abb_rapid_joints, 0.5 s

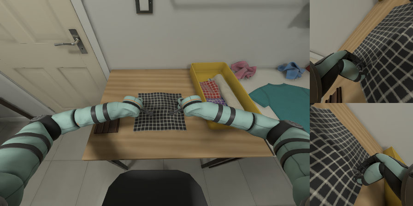R joints 50 47 -60 113 51 -94 103, 488 -136 13, 1 0 -100, 100 -1 1, 18, tips 13 24 104, 17 55 105, 4 54 105. L joints 55 38 -64 109 50 -98 108, 491 78 12, 3 -1 -100, -100 1 -3, 13, tips 13 -29 103, 17 -54 105, 4 -55 105. Torso joints 234. Base. Head 0 46. Camera 141 0 549, 59 0 -81, 0 -100 0
T_ROB_R: MoveAbsJ [50.3,46.8,-59.9,113.0,51.2,-93.6,102.6], vmax, fine, tool0;
T_ROB_R: g_MoveTo 17.8;
T_ROB_R: Set_thumb [12.8,24.1,104.4];
T_ROB_R: Set_index [17.4,54.6,105.5];
T_ROB_R: Set_middle [3.6,54.5,105.4];
T_ROB_L: MoveAbsJ [54.9,38.0,-64.0,108.6,50.3,-97.9,107.7], vmax, fine, tool0;
T_ROB_L: g_MoveTo 13.1;
T_ROB_L: Set_thumb [12.7,-28.8,103.4];
T_ROB_L: Set_index [17.4,-54.1,105.0];
T_ROB_L: Set_middle [3.8,-54.9,104.9];
Set_torso [233.6];
Set_base [0.0,0.0,0.0];
Set_head [-0.1,45.9];

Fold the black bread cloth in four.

T_ROB_R: MoveAbsJ [50.2,46.8,-60.0,113.0,51.2,-93.6,102.6], vmax, fine, tool0;
T_ROB_R: g_MoveTo 0.0;
T_ROB_R: Set_thumb [14.7,42.6,98.4];
T_ROB_R: Set_index [17.0,41.7,101.3];
T_ROB_R: Set_middle [3.3,48.0,103.2];
T_ROB_L: MoveAbsJ [54.7,38.1,-64.2,108.5,50.0,-97.6,107.7], vmax, fine, tool0;
T_ROB_L: g_MoveTo 0.0;
T_ROB_L: Set_thumb [13.7,-41.1,100.2];
T_ROB_L: Set_index [17.4,-45.7,102.1];
T_ROB_L: Set_middle [3.8,-49.6,103.2];
Set_base [0.0,-0.1,0.0];
